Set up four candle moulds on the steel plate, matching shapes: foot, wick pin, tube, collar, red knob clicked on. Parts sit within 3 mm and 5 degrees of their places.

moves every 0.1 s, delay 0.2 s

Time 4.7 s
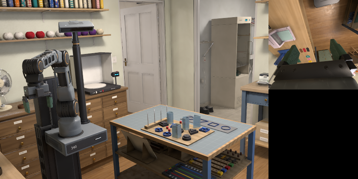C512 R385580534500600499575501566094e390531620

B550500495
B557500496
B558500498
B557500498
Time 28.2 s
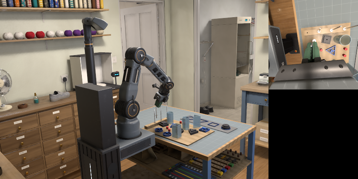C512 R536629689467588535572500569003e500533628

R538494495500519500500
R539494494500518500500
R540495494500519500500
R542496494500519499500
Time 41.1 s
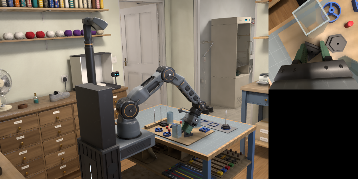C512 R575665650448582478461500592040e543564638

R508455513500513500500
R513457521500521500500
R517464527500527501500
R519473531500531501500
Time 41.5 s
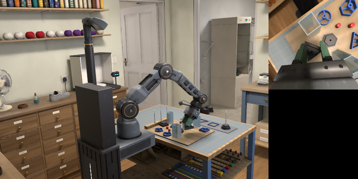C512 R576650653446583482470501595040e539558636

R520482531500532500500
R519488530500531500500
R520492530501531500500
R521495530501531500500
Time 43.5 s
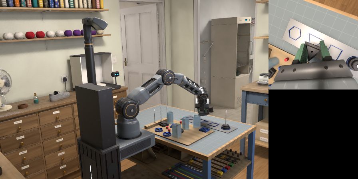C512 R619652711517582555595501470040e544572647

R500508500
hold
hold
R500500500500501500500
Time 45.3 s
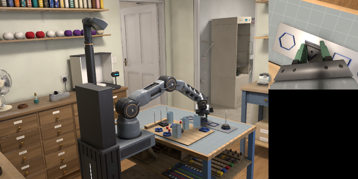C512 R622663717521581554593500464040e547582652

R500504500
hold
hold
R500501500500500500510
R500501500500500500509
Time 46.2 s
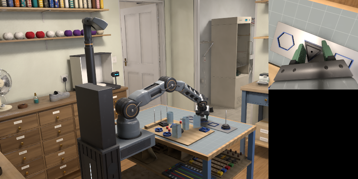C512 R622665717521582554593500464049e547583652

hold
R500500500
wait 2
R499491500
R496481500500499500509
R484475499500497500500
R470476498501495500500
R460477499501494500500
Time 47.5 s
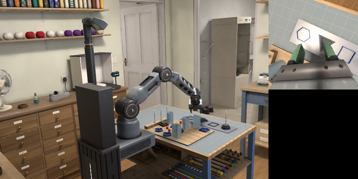C512 R606652716517580557596499473058e537564649

R448488498502490500500
R447489497502490500500
R448491497502489500500
R451495498501489501500
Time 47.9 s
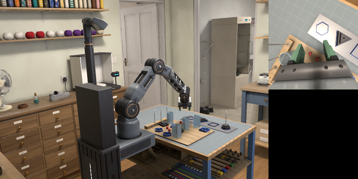C512 R584645715509578561599499486058e526551646

R457500499501490501500
R469507499501493500500
R481511499501495500500
R493510499
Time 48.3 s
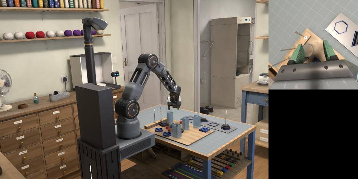C512 R564643715500577564600499501058e517544644

R498506500
hold
hold
hold
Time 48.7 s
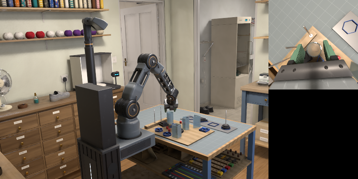C512 R559647714497577564600499505058e517545645

R500508500
R500515500
R501518501
R501515501
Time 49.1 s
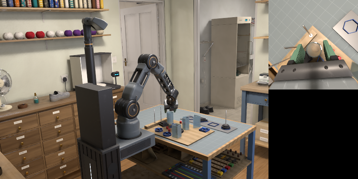C512 R558649714497577564600499505058e518545645

R500509500
hold
hold
R500500500500500500486
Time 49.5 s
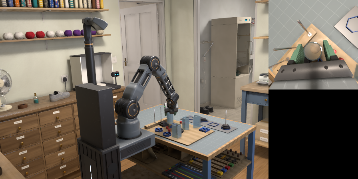C512 R559654715497577564600499505058e521548648

hold
hold
hold
hold
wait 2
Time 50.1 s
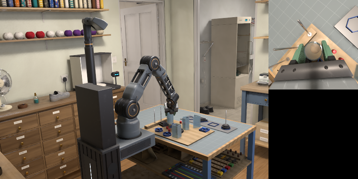C512 R559654715497577564600499505049e521548648

R500500500500500500493
R500500500500500500504
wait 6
R502490499
R506480497500502500500
R517472492500506500500
R529469488500509500500
R538470485500511500500
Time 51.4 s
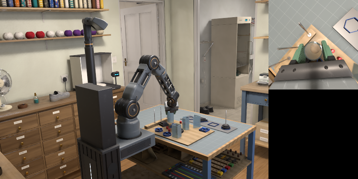C512 R560650714498577564600499504049e519546646

R543473483500513500500
R546477481500514500500
R547479481500514500500
R547480481500514500500
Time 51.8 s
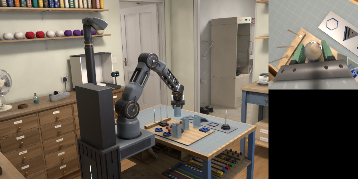C512 R575637708508577564599500488049e518543639

R547481480500513499500
R547483480500513499500
R547483480500513500500
R547484481500512500500
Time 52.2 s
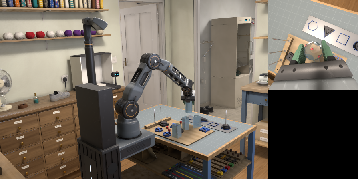C512 R597628698522576561594499466049e523544634

R548484480500512499500
R549485480500512499500
R548486480500512500500
R548488479500511500500
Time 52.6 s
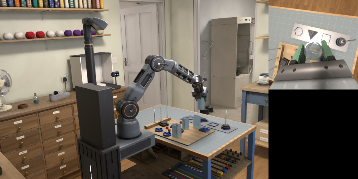C512 R615622690532576556587499452049e528547633

R548490479500511499500
R547494480500510499500
R543498482500509499500
R533508486500507499500
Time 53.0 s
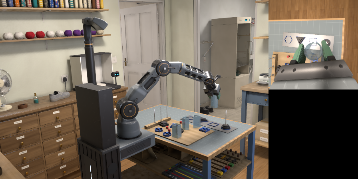C512 R636616681541576550578499438049e538555632

R522517491500505500500
R510530496
R503542499
R500548500
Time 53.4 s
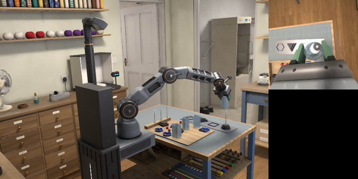C512 R651621675546576545571499429049e548567631

R500547501
R500538500
R500527500
R500515500
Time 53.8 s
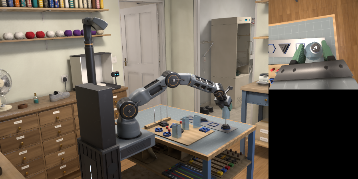C512 R652641675546576545571499429049e551574632

R500506500
hold
R499500500
hold
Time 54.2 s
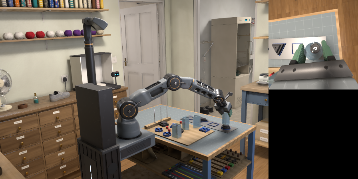C512 R652646675546576545571499429049e552576632

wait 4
R501502500
R501505500499500499500
R501507500
R500506500
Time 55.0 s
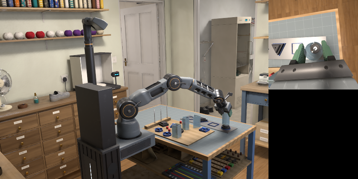C512 R652647675546576545571499429049e552576632

R500505500
R500506500
R500505500
R500504500
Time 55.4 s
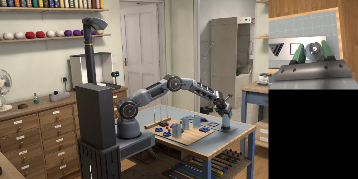C512 R652650675547576545571498429049e553578633

hold
hold
R500502500500500501510
hold
hold
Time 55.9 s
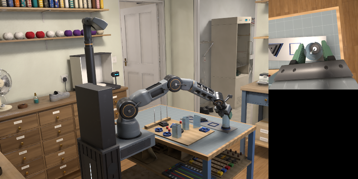C512 R652651675547576545571498429049e553578633

hold
hold
hold
hold
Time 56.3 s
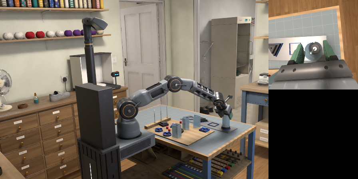C512 R652651675546576545571499429059e553579633

hold
R499487500
R497474501
R490463503499498500500
R480461506499495501489
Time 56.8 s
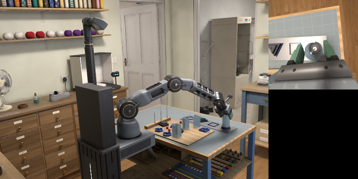C512 R652649675546577545571499429059e553578632

R467465510499491501500
R455474513499487501500
R448485515498485502500
R445493516498484502500
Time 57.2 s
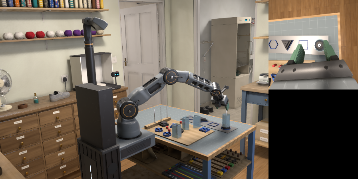C512 R643634677542577547576498435059e546565632

R444500516498483502500
R444505516497483502500
R444508516497482502500
R444510516498482502500
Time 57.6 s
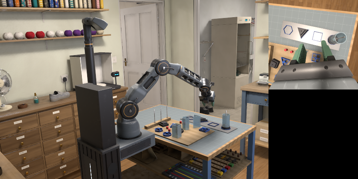C512 R621629684530579553589498454048e534551632

R444512515498481502500
R444513515497481502500
R444514515497481501500
R446514515498481500500
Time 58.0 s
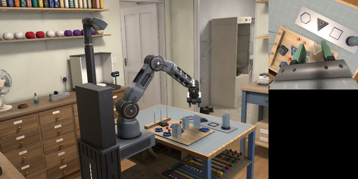C512 R597633691514582556598499478048e525545634

R447515514498480501500
R449516513497480501500
R450517513497481500500
R451519512498481500500
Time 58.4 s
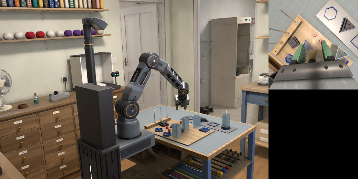C512 R574639697497584554600499506048e519542636

R454522511498481500500
R459524510498482500500
R470525508499487500500
R482523504500493500500
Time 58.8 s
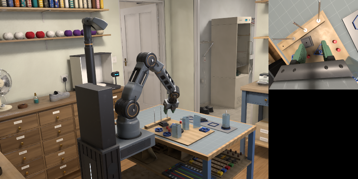C512 R553647703483586548594499534048e516542642

R493515501500497500500
R498507500
hold
hold
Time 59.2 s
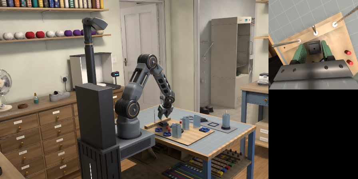C512 R544657705478587544589499546048e517546647

hold
R500508501
R500516502
R500518502
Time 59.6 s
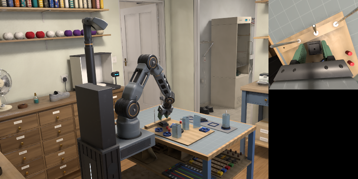C512 R544657705477587544589499546048e517546647

R501515500
R500509499
R500504500
hold
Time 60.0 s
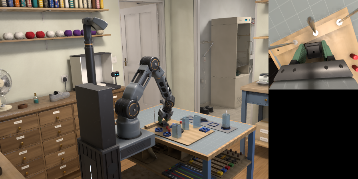C512 R544664705477587544589500546048e521550651

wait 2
R500500500500501500460
R500500500500500500460
R500500500500500500460
R500500500500500500460
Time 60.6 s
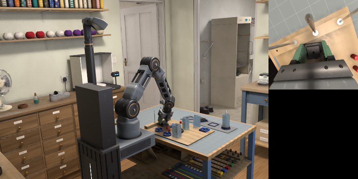C512 R544665706478587544589499546048e521550651

R500500500500500500490
R500500500500500500490
R500500500500500500490
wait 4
R503489499500501500500
R507478499500504500500
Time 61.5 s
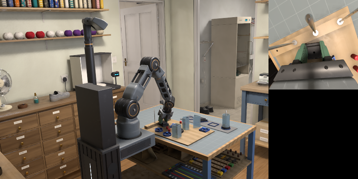C512 R544665706477587544589500546038e521550651

R518472497500510500500
R530473496500515500500
R538475496500518500500
R539480496500519500500
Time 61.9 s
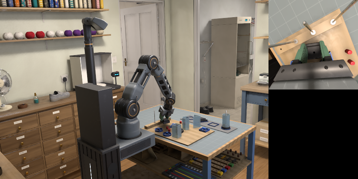C512 R547658705481587546592499540038e519547647

R540484495500519500500
R541485495500519500500
R542486494500519500500
R542487494500519500500
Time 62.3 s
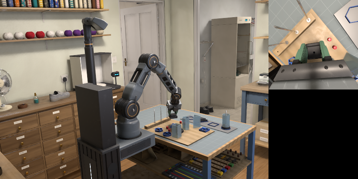C512 R564648703493587550599500513038e519544642

R542489494500519500500
R543489494500519499500
R544490494500519499500
R544491494500519500500
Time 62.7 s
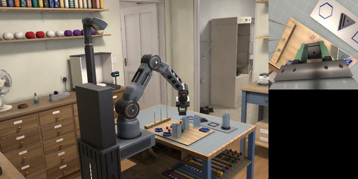C512 R584642700509587549598500481038e524546640

R545493493500519500500
R547495493500520500500
R546499493500520500500
R547505492500519499500
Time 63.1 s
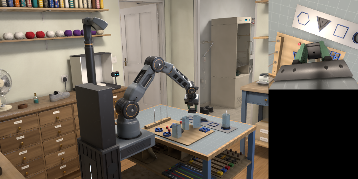C512 R601639697521587546591500458038e528549640

R546514492500518499500
R544523493500518500500
R536535494500515500500
R525542496500510499500
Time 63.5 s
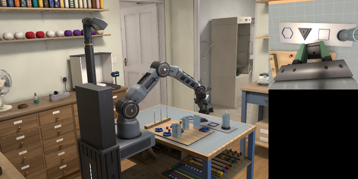C512 R621641694533586538575500434038e537558641

R513539498500505499500
R505531499500502500500
R501518500
R499509500
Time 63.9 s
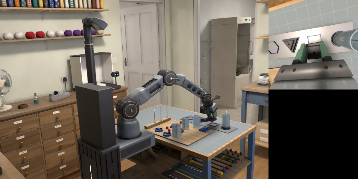C512 R633658692539586532563500423038e547574644

hold
R499501500
hold
hold
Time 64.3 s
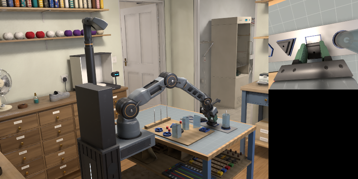C512 R633662692539586532563501423038e547575644

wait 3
R505501505
R511502509500501500500
R511503509
R508504506
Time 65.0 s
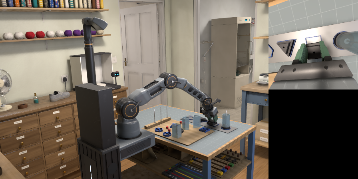C512 R635662693539586532563501423038e548576645

R504503503
R501502501
R500502500
R500503500
